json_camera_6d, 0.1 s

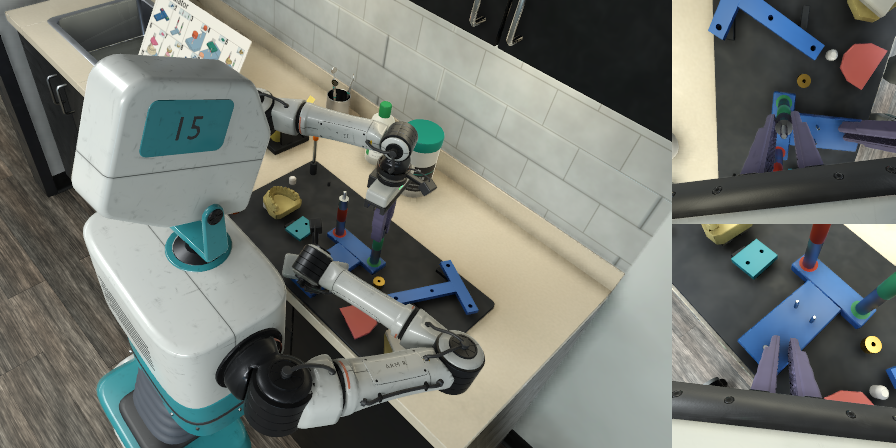R -39 120 1306, 1 17 98, 99 16 -4, 14. L 100 17 1293, -9 68 73, -53 59 -61, 22. Base. Camera 1073, 9 -68 -73
{"right": {"position": [-0.039, 0.120, 1.306], "rotation": [0.170, -0.971, 0.169, 0.985, 0.165, -0.042], "gripper": 0.014}, "left": {"position": [0.100, 0.017, 1.293], "rotation": [0.843, 0.439, -0.311, -0.530, 0.585, -0.614], "gripper": 0.022}, "base": [0.000, 0.000, 0.000]}

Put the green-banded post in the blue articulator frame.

{"right": {"position": [-0.040, 0.125, 1.312], "rotation": [0.170, -0.969, 0.182, 0.985, 0.165, -0.042], "gripper": 0.014}, "left": {"position": [0.100, 0.019, 1.296], "rotation": [0.843, 0.439, -0.311, -0.531, 0.584, -0.614], "gripper": 0.000}, "base": [0.000, 0.000, 0.000]}
